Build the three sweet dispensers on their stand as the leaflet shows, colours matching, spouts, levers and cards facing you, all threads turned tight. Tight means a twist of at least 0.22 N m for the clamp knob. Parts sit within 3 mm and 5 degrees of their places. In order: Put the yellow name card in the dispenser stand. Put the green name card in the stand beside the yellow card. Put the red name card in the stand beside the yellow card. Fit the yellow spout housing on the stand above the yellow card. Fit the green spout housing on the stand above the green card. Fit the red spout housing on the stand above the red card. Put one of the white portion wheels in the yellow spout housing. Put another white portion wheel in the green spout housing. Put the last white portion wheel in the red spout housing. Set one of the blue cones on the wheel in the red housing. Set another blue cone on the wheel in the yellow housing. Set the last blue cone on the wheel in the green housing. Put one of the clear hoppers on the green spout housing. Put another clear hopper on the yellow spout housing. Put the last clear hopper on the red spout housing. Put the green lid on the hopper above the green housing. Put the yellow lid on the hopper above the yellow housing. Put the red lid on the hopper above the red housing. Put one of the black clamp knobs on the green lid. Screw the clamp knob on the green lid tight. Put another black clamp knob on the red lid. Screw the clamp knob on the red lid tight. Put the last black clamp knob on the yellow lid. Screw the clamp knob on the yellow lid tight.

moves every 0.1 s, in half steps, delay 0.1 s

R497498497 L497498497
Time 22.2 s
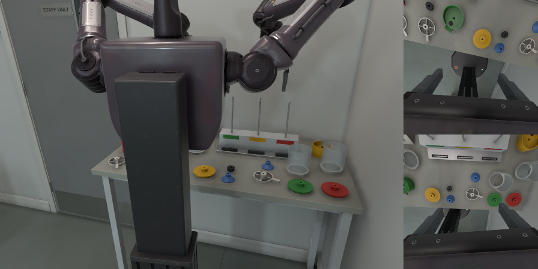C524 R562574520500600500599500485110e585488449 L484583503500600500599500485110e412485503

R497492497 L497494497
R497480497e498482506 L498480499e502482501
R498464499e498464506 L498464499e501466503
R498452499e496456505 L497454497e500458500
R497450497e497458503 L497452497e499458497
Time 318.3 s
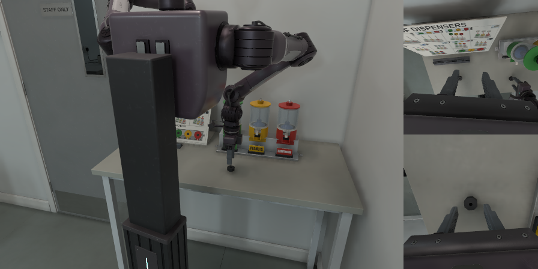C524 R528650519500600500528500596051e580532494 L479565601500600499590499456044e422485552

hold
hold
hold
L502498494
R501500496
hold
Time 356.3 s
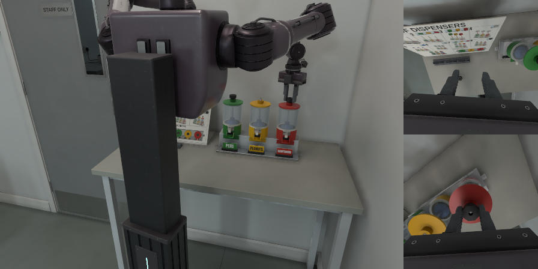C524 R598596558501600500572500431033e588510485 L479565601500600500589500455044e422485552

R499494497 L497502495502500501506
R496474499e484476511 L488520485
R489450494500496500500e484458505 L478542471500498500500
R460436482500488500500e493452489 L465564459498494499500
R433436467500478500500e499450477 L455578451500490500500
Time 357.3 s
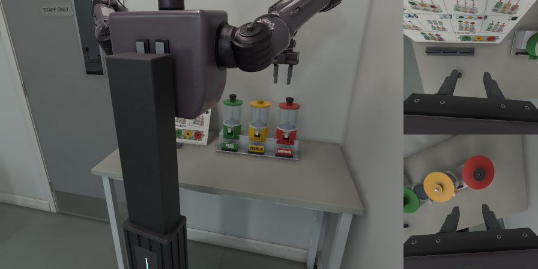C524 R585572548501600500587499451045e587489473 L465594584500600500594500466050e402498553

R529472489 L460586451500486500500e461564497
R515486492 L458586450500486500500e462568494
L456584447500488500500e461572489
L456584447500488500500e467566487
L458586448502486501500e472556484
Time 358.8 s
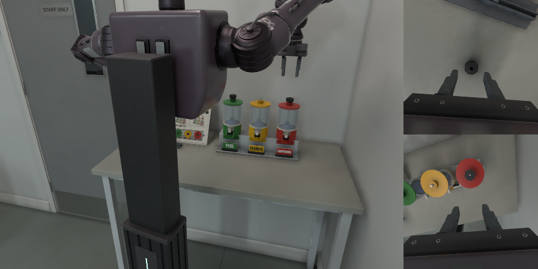C524 R591565545500600500590500456045e586484471 L440650554500600500600500492050e382534545

hold
hold
L498498499
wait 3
L501518498
L502536501
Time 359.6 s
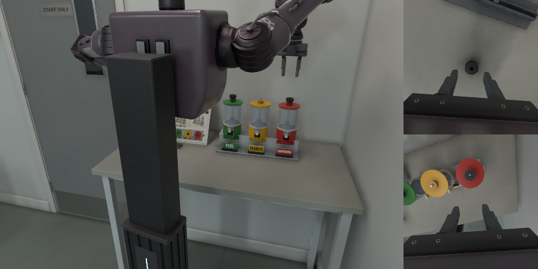C524 R591565545500600500590500456045e586484470 L440650554500600500600500492050e382534545

L502538501
L501534498
L501528498
L499520497
hold
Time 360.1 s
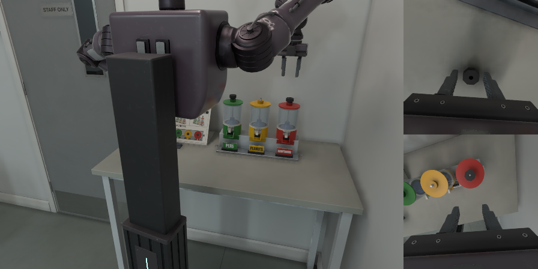C524 R591565545500600500590500456045e586484470 L440660554500600500600501492050e386538547

hold
L501498498
L501500498501500498460
L501500498501500498460
L499498497500500500460
hold
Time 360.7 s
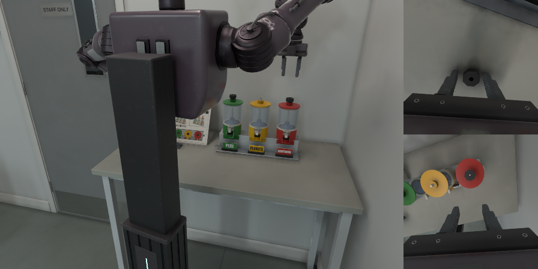C524 R591565545500600500590500456045e586484470 L440661554500600500600500492050e386539547

hold
L501498498502500501463
hold
hold
hold
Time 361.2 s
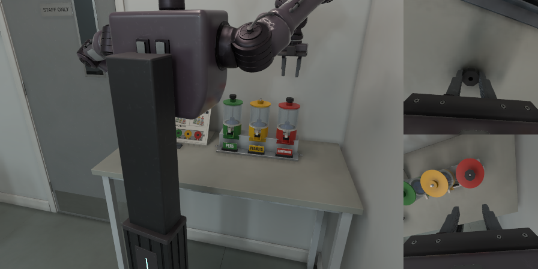C524 R591565545500600500590500456045e586484470 L440661554500600501600500492030e386539547

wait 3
L505482497
L515462501
L536448506500502500500
L559438507500506500500e533484526
L575432510499510502500
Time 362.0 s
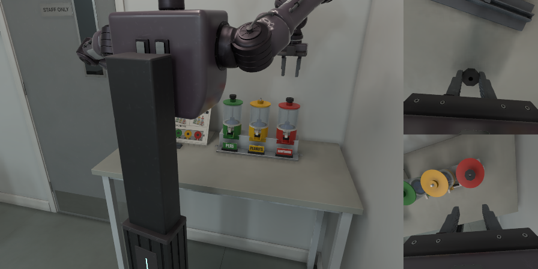C524 R590565545500600500590500456045e586484470 L445652555500600501600500491030e386537548

L580432514499514502500
L582432513500516500500
L582432513500514500500
L580434512500514500500
L580434512500514500500e575476529
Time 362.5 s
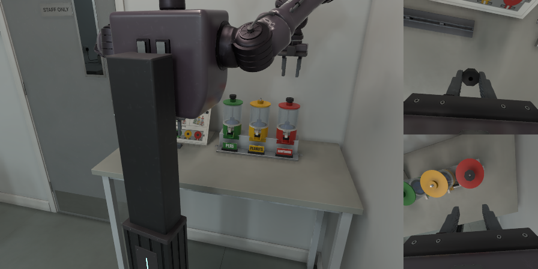C524 R591565545500600500590500456045e586484470 L468634559500600501597500478030e400532557

L582434513500514500500e578470526
L584434513500516500500
L582436513500516500500
L582436513500514500500e581452510
L582436513501514498500e588428502
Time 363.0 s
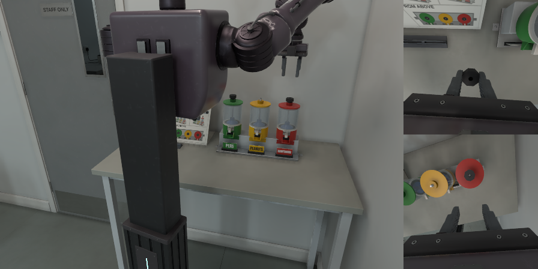C524 R591565545500600500590500456045e586484470 L491616564500600500593500464030e419525563

L582434513501514498500e584434495
L580434512500514500500e582442488
L580436514500514500500e584452482
L582438515503514499500e585452474
L580438512501514498500e585454467
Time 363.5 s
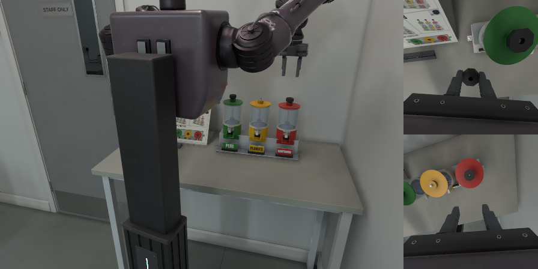C524 R591565545500600500590500456045e586484470 L515598568500600501587500451030e442507560

L570444511500510500500e577470467
L558452511500506500500
L540466507
L524476504e537490479
L510488501e524492485
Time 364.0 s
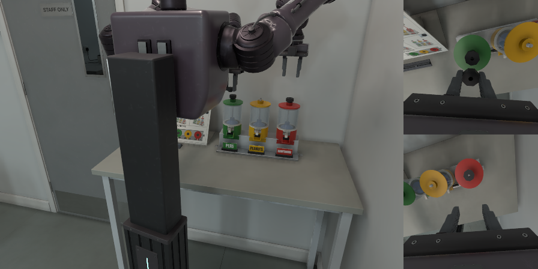C524 R591565545500600500590500456045e586484470 L532585571500600500584500445030e460499552

L500494500
hold
hold
hold
hold
L494500498
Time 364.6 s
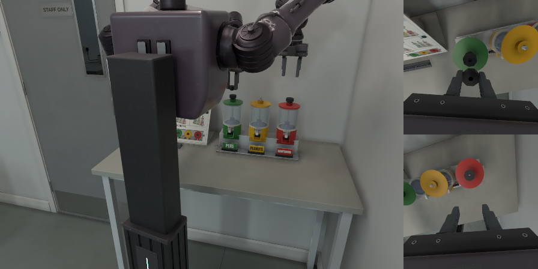C524 R591565545500600500590500456045e586484470 L533584571500600501584500446030e462497551

L492502497
hold
hold
hold
hold
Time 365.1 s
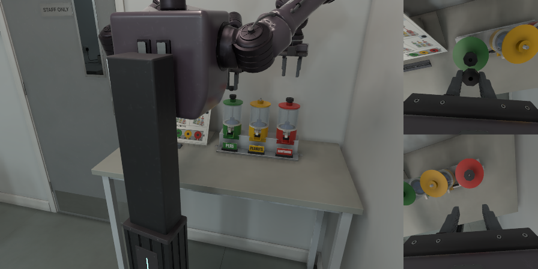C524 R591565545500600500590500456045e586484470 L533584571500600501584500446030e462498551

B503498494
B510494480
B520488464
B526484453
B527484452
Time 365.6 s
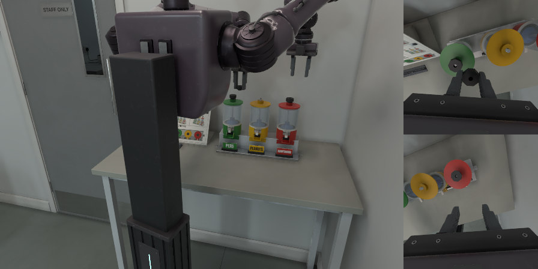C524 R602564539501600500586499449045e591484467 L546584570501600501579500439030e472498554

B521487462
B511493480
hold
hold
R477490501499500497500
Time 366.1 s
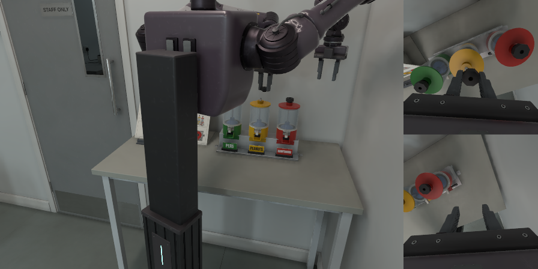C524 R621565530499600500580501441045e602484457 L568585566500600501573501432030e493497560

hold
hold
hold
hold
hold
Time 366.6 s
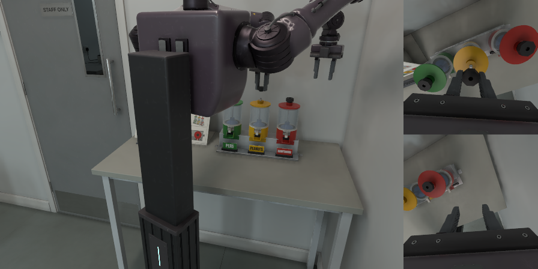C524 R620566531499600499581500441045e601485459 L567585567500600500573500432030e493498558

hold
R488494498 L485508501
L491524503501500498500
L497528503
L497522501
